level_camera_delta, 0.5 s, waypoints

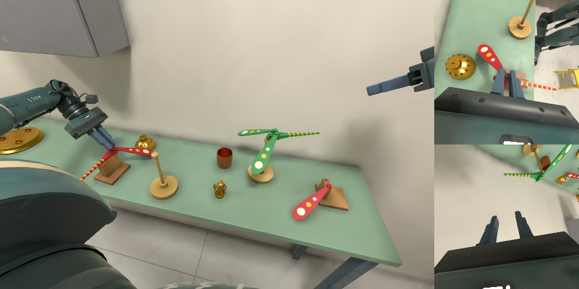R 366 173 409, -38 63 67, -87 -1 -49, 36. L -359 407 488, 58 79 -22, -33 -2 -94, 11. Base. Head 30 40. Camera 1296, 0 64 77, 100 0 0

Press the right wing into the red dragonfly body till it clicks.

R500500500501500500500 L499510500501501501489 B500500500 E499500
